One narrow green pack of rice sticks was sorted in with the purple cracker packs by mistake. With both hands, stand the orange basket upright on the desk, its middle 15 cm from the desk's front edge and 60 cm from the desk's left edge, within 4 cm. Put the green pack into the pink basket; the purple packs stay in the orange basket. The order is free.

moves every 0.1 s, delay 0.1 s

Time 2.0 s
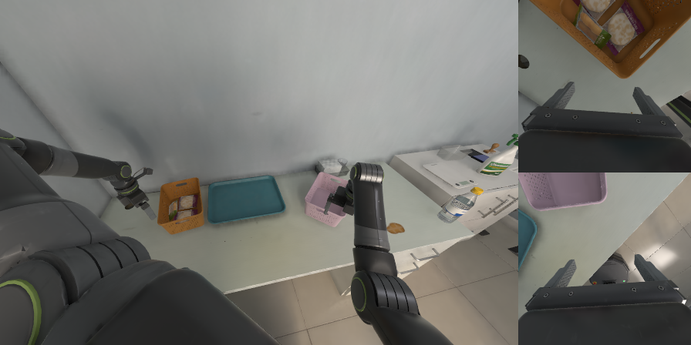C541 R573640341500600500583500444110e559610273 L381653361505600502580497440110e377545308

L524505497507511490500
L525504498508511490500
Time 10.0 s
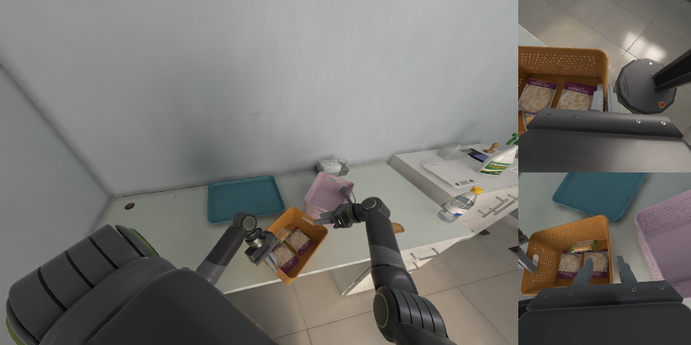C541 R559659355441573534568522570044e569616266 L513672311551576460431509428005e443646275

hold
hold
R500498497 L501501499
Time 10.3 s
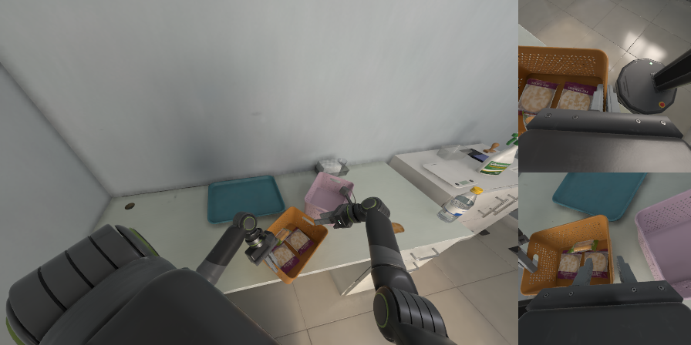C541 R559660355441573534568522570044e569615267 L513673312551576460431509428005e443646275

hold
hold
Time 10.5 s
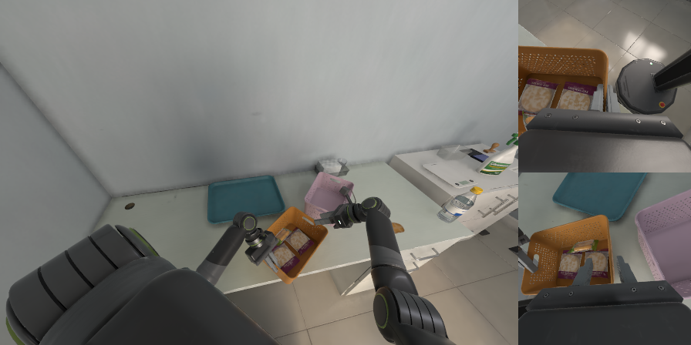C541 R559659355441573534568522570044e569616266 L513673312552576460431509428005e443646275

L500501499
hold
R500500499
R500508498
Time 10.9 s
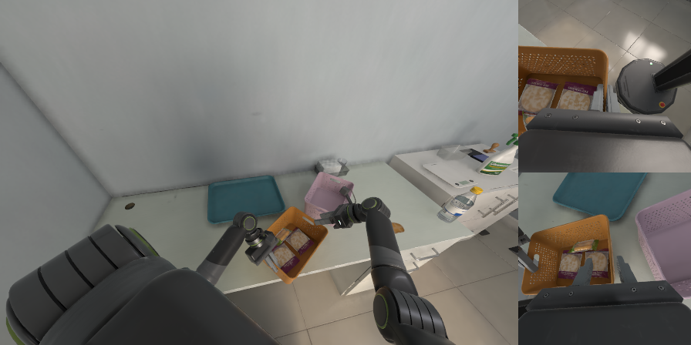C541 R559659355441573534568522570044e569616266 L513673312552576460431509428005e443646275

R501517498
R501520498
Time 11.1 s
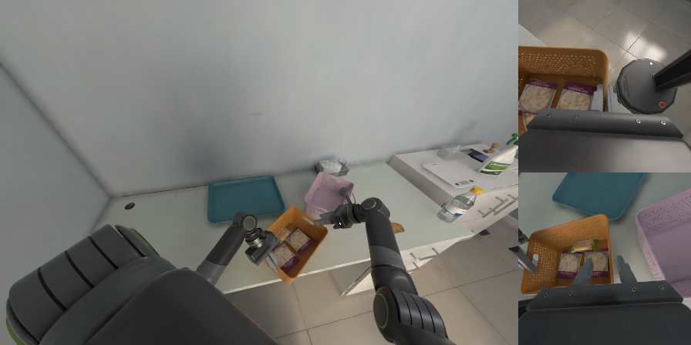C541 R559661355441573534568522570044e569616267 L513673312552576460431509428005e443646275

R501519498
R500519498
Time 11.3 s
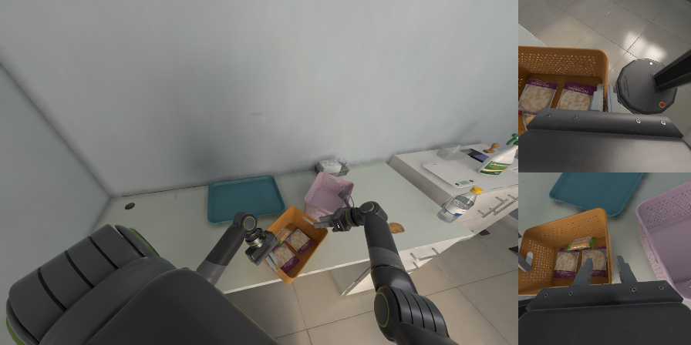C541 R559666355441573534568522570044e570615267 L513673312552576460431509428005e443646275

R500517499
R500510499
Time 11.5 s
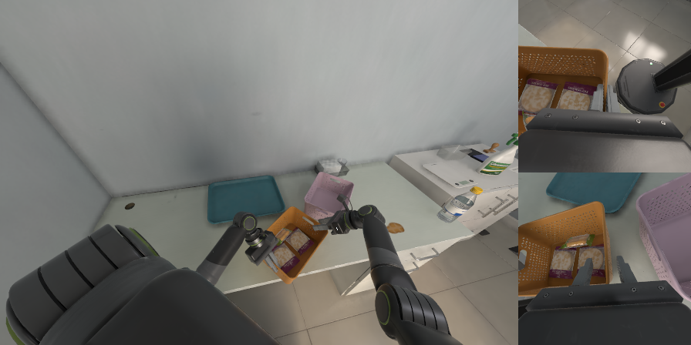C541 R559670355441573534568522570044e570614268 L513673312552576460431509428005e443646275

hold
hold
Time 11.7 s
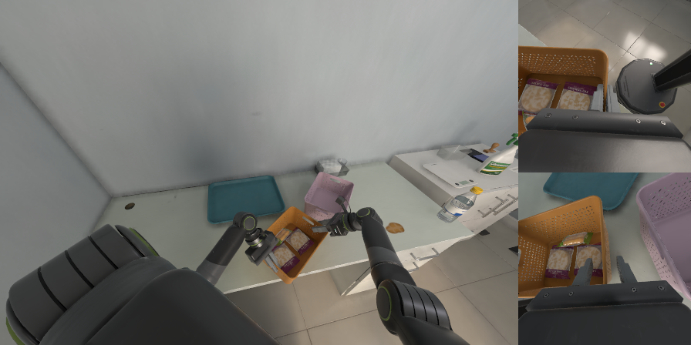C541 R559673355441573534568522570044e571612269 L513673312552576460431509428005e443646275

hold
hold
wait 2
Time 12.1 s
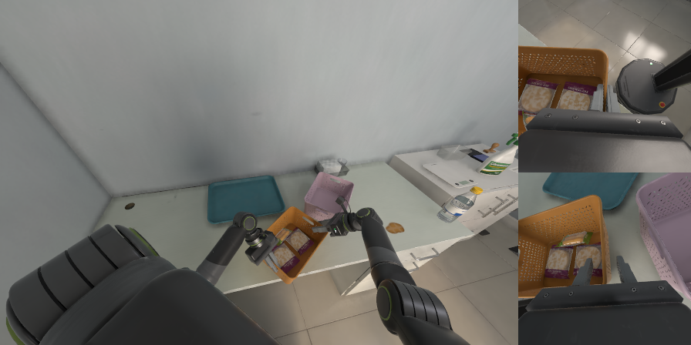C541 R559673355441573534568522570044e571612269 L513673312552576460431509428005e443646275

R499499498
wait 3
R500498498500500500460
R500498498500500500460
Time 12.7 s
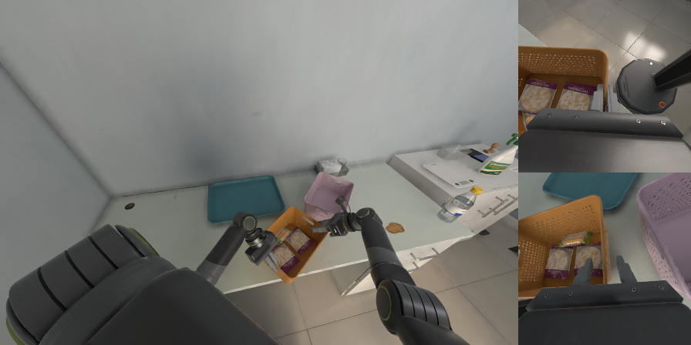C541 R559673355441573534568522570044e571612269 L513673312552576460431509428005e443646275

R500499498500500500460
hold
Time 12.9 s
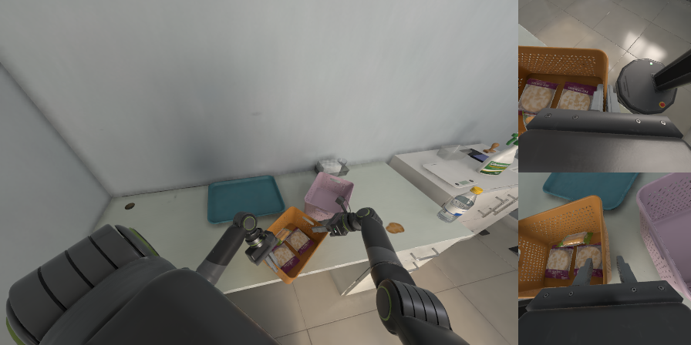C541 R559673355441573534568522570042e571612269 L513673312552576460431509428005e443646275

R500499498500500500466
hold
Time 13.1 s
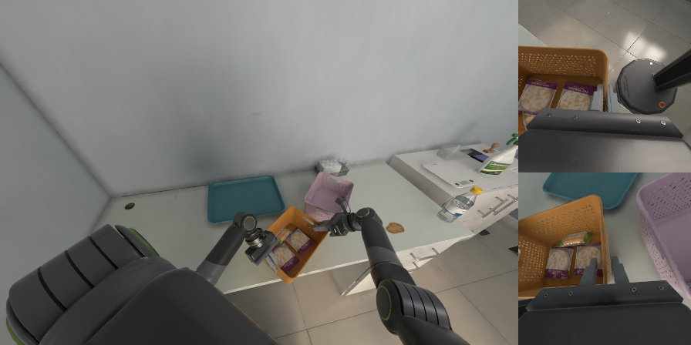C541 R559673355441573534568522570020e571612269 L513673312552576460431509428005e443646275

L500501499
hold
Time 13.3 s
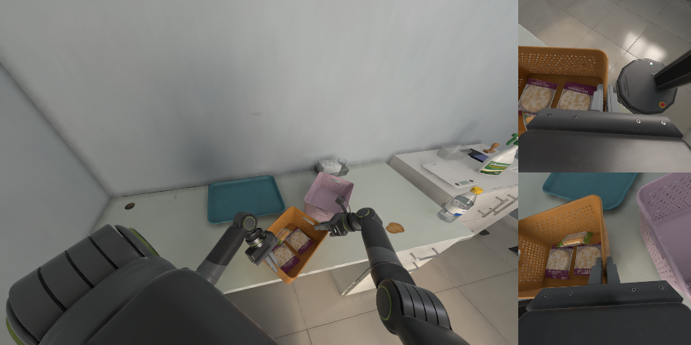C541 R559673355441573534568522570007e571612269 L514673312552576460431509428005e443646275

R500495497 L500498499
R500489497 L500492499
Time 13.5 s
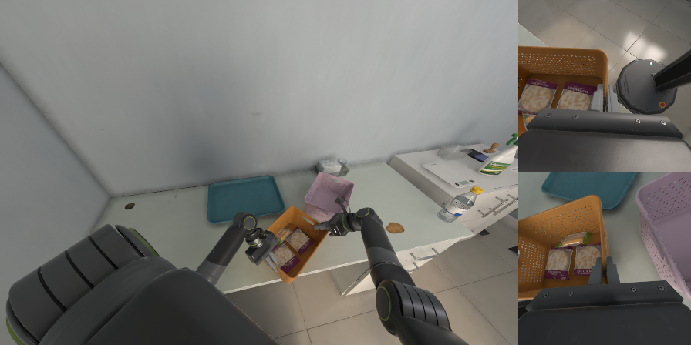C541 R559673355441573535569522569007e571613269 L514673312552576460431509428005e444646275

R499482497 L499485499
R498478497 L499480498
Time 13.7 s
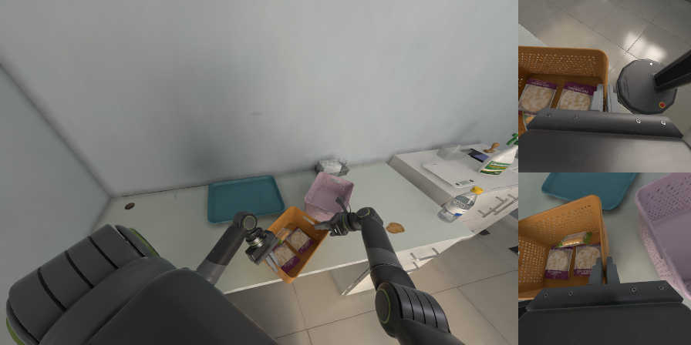C541 R559672355442573535569522569007e570614267 L514671312552576460431509428005e443646275

R498475497 L498477498
R495474498500498501500 L496477499
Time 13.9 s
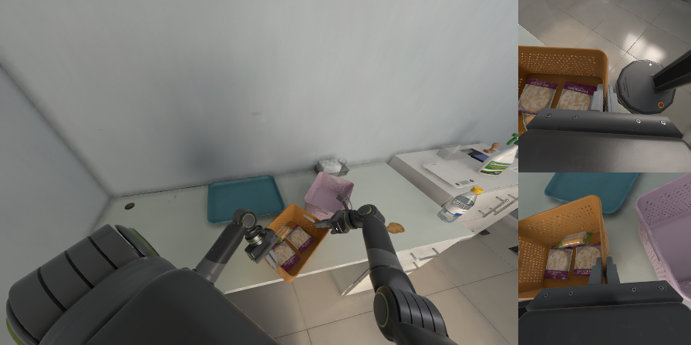C541 R559667355442573535569522569007e569615266 L513667311552576460431509428005e443646277

R489477499500497501500 L491480499500499500500
R481483500500496501500 L485485499
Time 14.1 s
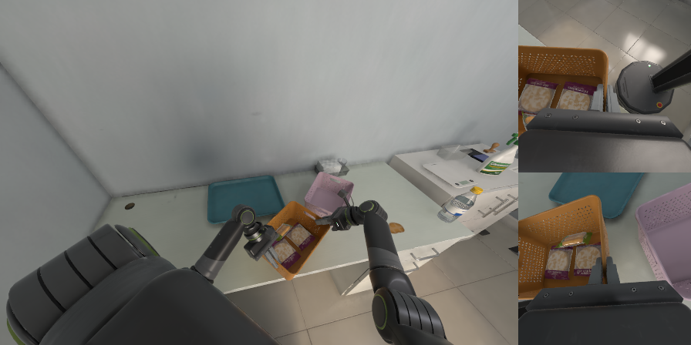C541 R558661355442573535568522570007e567616266 L512661312552576461431510428005e440645280

R476490501500496501500 L480491499499498501500
R474495501500496501500 L478496499499498501500
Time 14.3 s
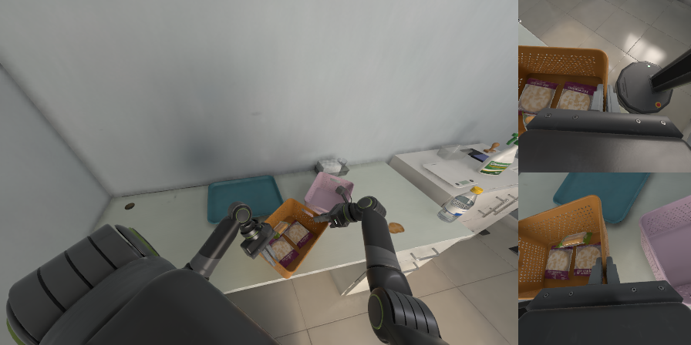C541 R554658356441573534568521570007e566617266 L509658312553576461432510427005e437645280

R474497501500496501500 L478499499500498501500
R474498501500496501500 L479500499500498501500
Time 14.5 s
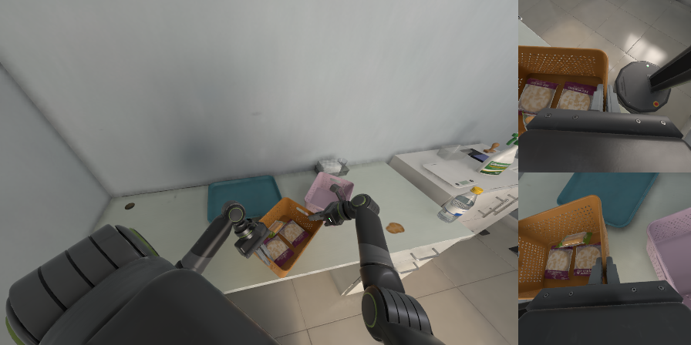C541 R549658357441573533566522572007e563616267 L505657312553576462434510426005e431643281

R475500501499496501500 L479502499499498501500
R476504501499496501500 L480506499499498501500
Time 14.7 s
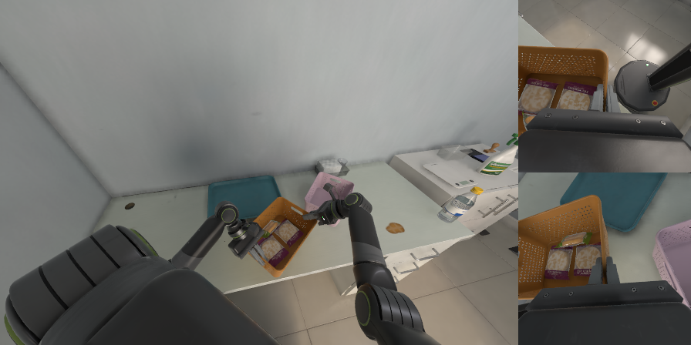C541 R544658358440573532565521573007e560616268 L500657312554576463435510425005e424641281

R479510500500496501500 L483512499500498501500
R486516499 L489518499
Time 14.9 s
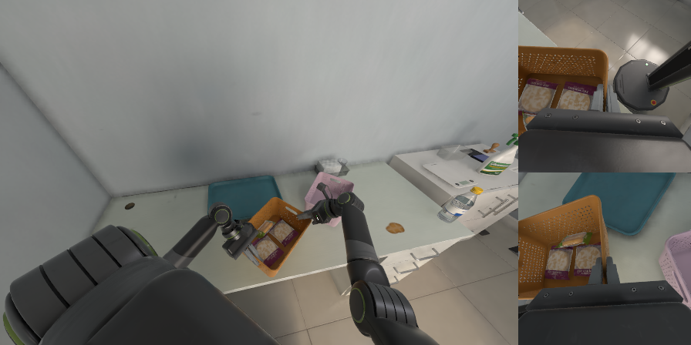C541 R538659359439573530564522574007e557615270 L496659312555575464436510423005e417639281

R494520498 L495521499
R499520497 L499522499
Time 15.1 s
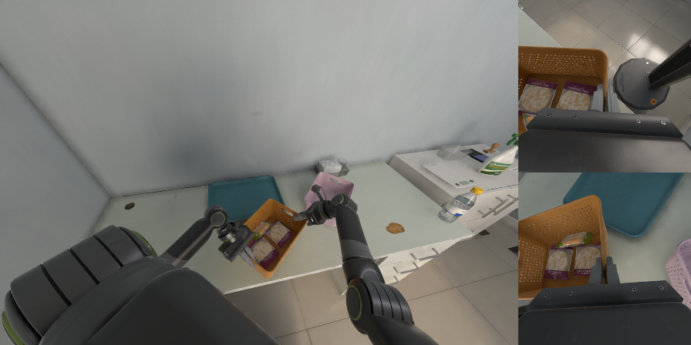C541 R535663359439573530563522575007e556614270 L493663312555576465437510423005e415638278

R500519496 L500520499
R500515496 L500517499
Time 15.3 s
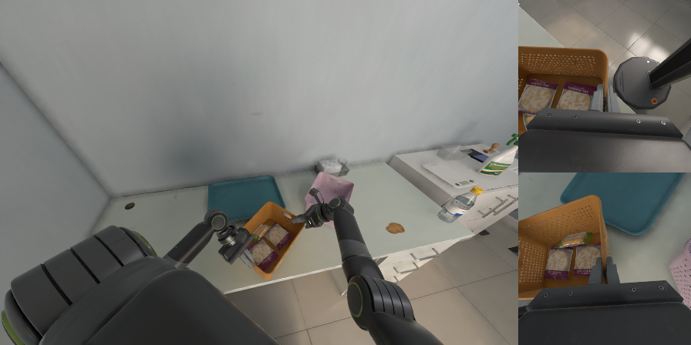C541 R534669359439573530562522575007e557611272 L492669312555576465437510423005e416639275

R500510496 L500512499
hold
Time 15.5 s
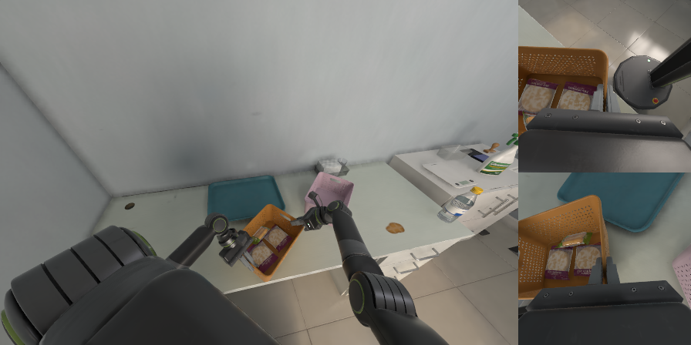C541 R534672359439573530562522575007e557610273 L492671312555576465437510423005e416639274

R501499496 L500501499
hold
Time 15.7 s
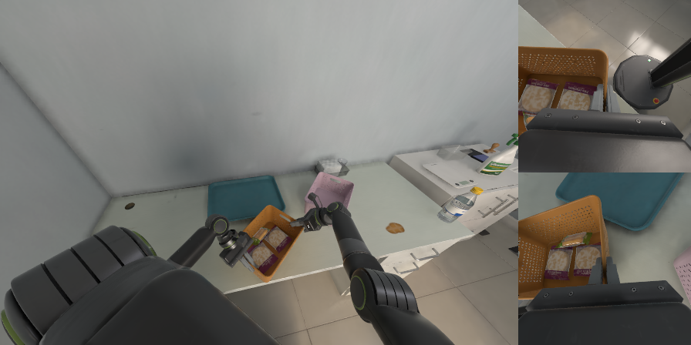C541 R534673359439573530562522575007e558609274 L492673312555576465437510423005e417640274

hold
R500499496500498500537
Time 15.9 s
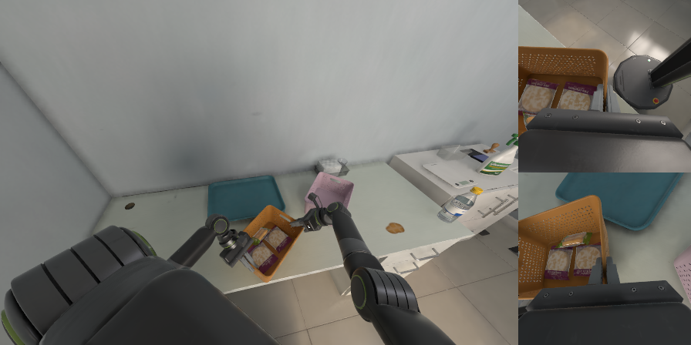C541 R534673359439573530562522575007e558609274 L492673312555576465437510423005e417640274

hold
hold
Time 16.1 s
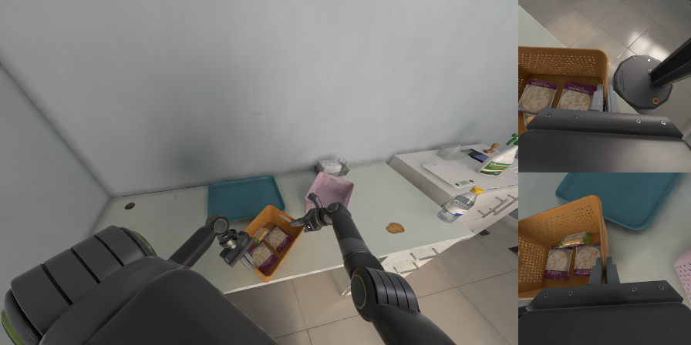C541 R534673360439573530562522575007e558608275 L493673312555576465437510423005e417640275

hold
hold
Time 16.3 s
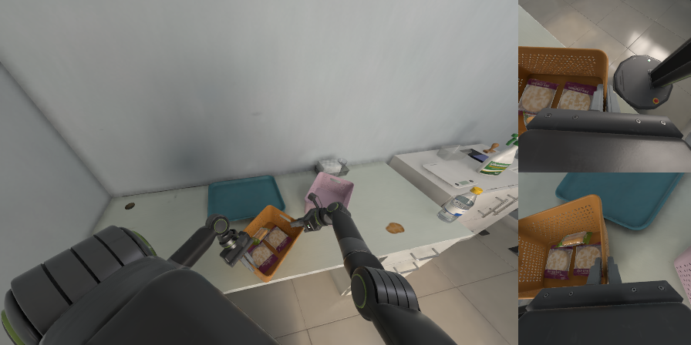C541 R534673359439573529562522575018e559608275 L493673312555576465437510423005e417640275

hold
R500498498
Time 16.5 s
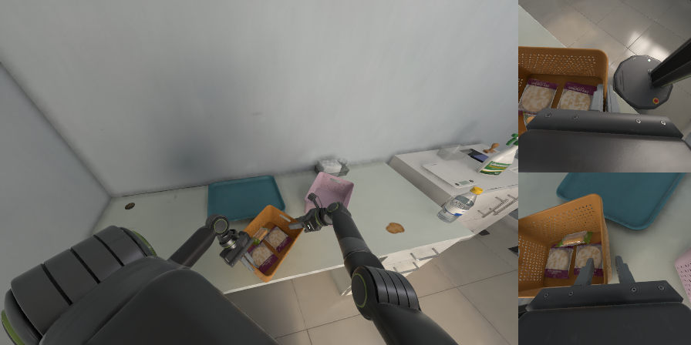C541 R534673359438573529561522576044e559608275 L493673312555576465437510423005e417640275

hold
R500493498 L495500498499500501500
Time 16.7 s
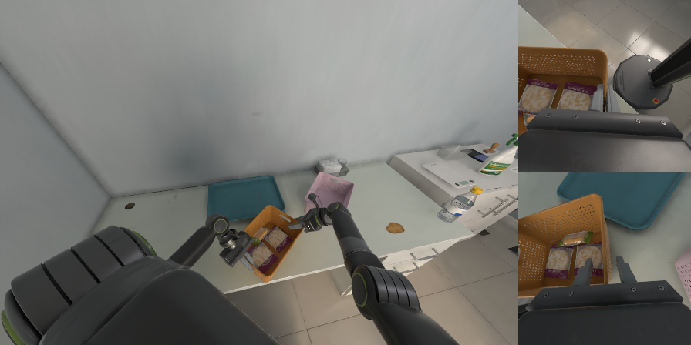C541 R534673359438573528561522576044e559608275 L493673312555576465437510423005e417640275

R500482498 L485498499498502502500
R501471498501500500500 L472496498498503502500
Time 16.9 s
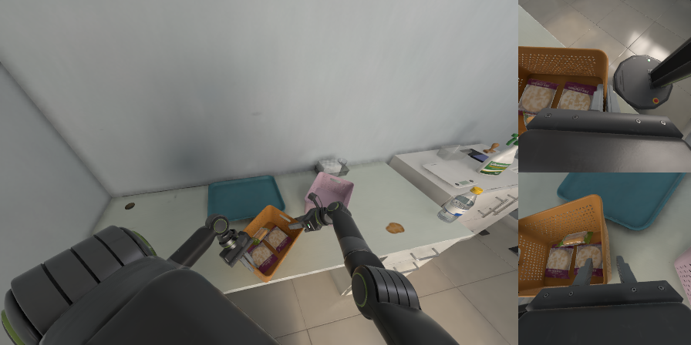C541 R534672359438573529561522576044e558609274 L492673312555576465437509423005e416639275

R504462500504502500500 L458497497499504502500
R511460501507504500500 L450499496499505501500
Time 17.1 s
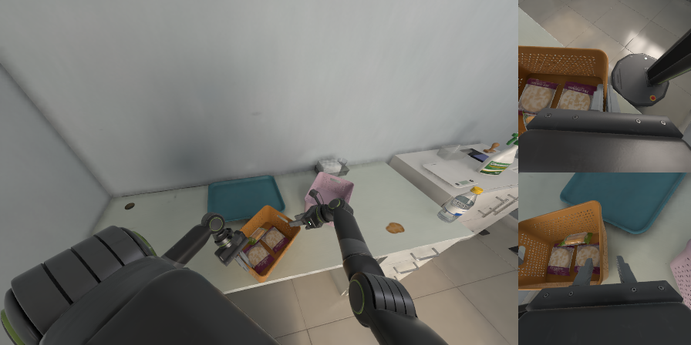C541 R535664359439573530562521576044e556614270 L483672312553576462434508425005e404633277

R519465502511505499500 L447499496499506501500
R525472502513506499500 L447499497499506501500
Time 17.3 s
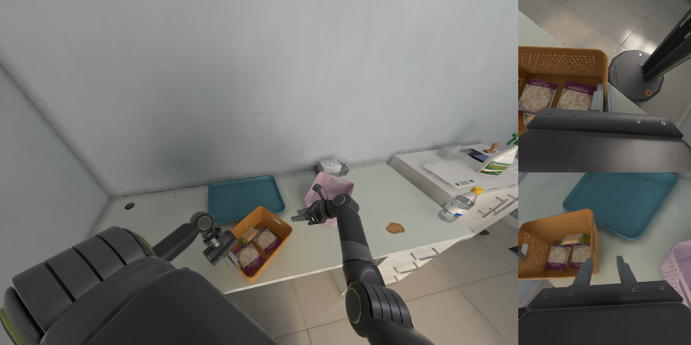C541 R537657360440572535564518575044e556616268 L475672312552576460432508427005e399629278

R527474499514506499500 L448499498499507501500
R524475497513506499500 L449500497500506501500
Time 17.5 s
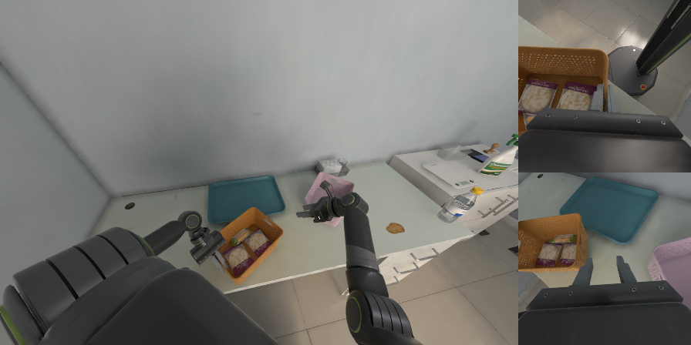C541 R543651361442569544567509573044e556620265 L463672312550576458429508430005e389620279

R519479495511505498500 L450500497500506501500
R513485494507504499500 L457501497500505501500
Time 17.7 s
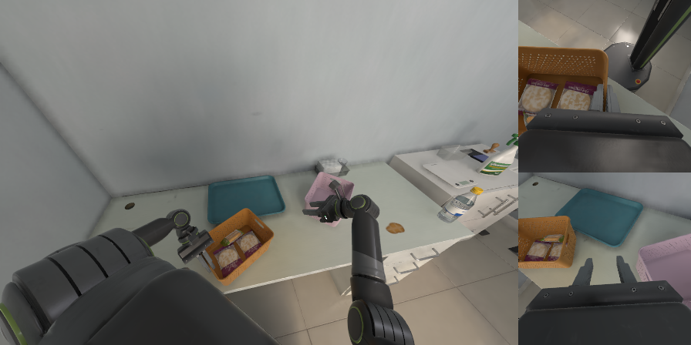C541 R548646360445564553571501571044e557623261 L452672311548576455425508434005e382610280

R506493497503502500500 L468503497500504500500
R502498499501500500500 L479503497
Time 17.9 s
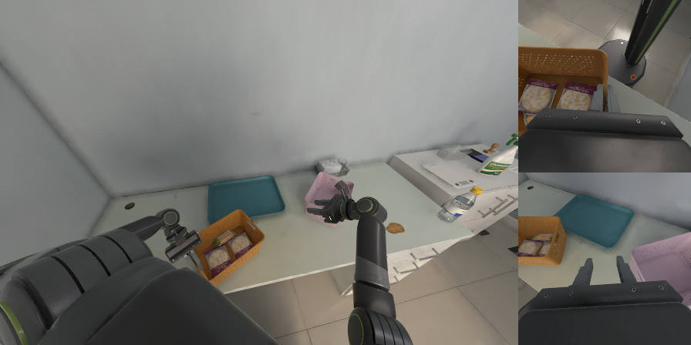C541 R551642359448562559573496568044e557625259 L440672311546576454422509438005e376601281

L491501498500501501500
hold
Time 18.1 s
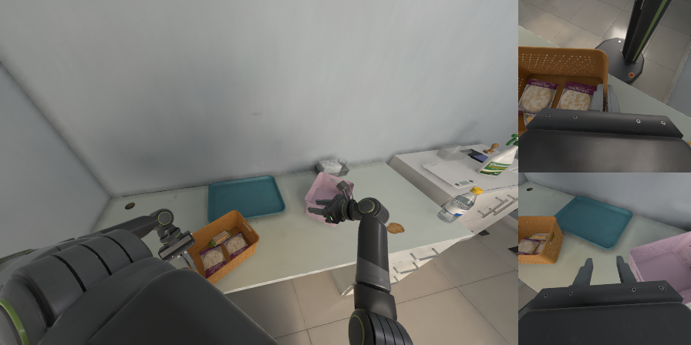C541 R551642359448561559573496568044e557625259 L437673311546576453422510439005e375600281

hold
L500501499500500501540
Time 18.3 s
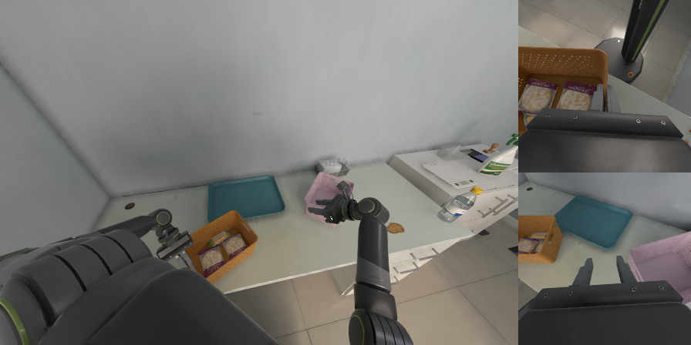C541 R551642359448561559573496568044e557625259 L437673311546576453421510439005e375600281

L500501499500500501540
L500501499500500501540
L500501499500500501540
L501501499500500501540
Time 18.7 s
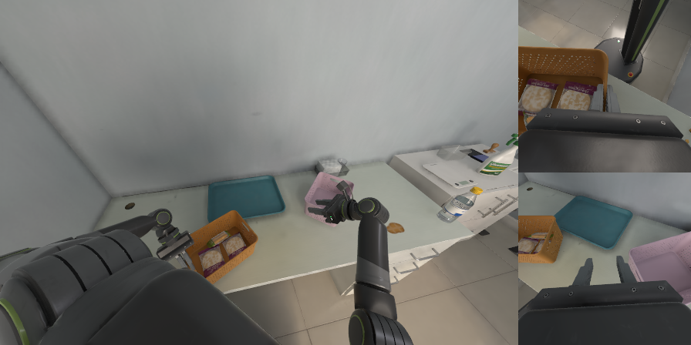C541 R551642359448561559573496568044e557625259 L436673311546576453421510439006e375600281

L502499498500500500540
L501499498500500500540
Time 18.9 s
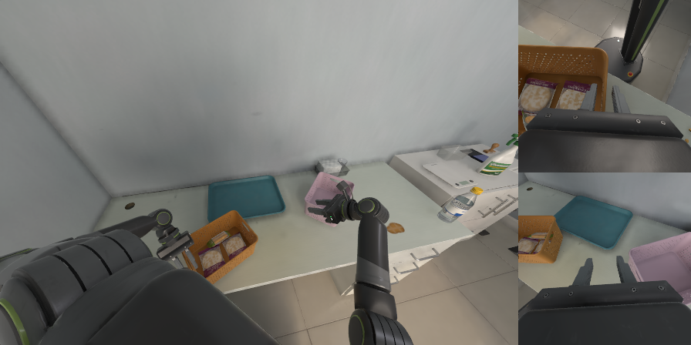C541 R551642359448561559573496568044e557625259 L437673311545576453421509439035e375600281

L500499498500500501540
L500499499500500500540
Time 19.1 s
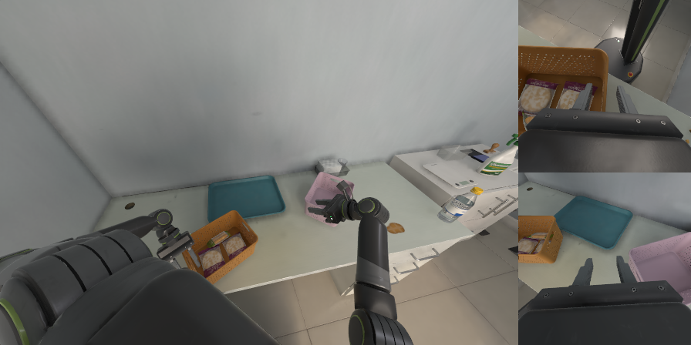C541 R551642359448561559573496568044e557625259 L437673311545576453421509439045e375600281

L500499499500500500540
L500499499500500500540
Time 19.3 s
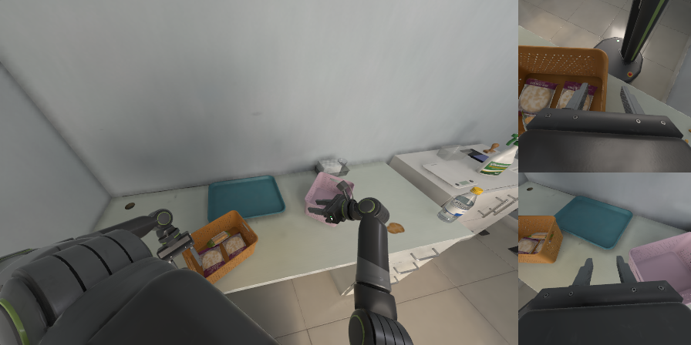C541 R551642359448561559573496568044e557625259 L437673311545576453421509439068e375600281

L501499499500500500528
hold
